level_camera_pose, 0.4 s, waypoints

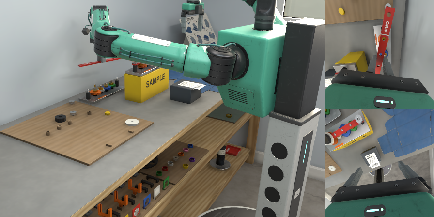R 149 311 1778, 0 100 0, 69 0 72, 110. L -273 446 1680, 1 100 0, -70 1 71, 19. Base. Camera 1496, 1 38 93, 100 -3 0
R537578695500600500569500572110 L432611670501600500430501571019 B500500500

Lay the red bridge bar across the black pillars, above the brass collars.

R537578694500600500569500572110 L431630679500600501414500551000
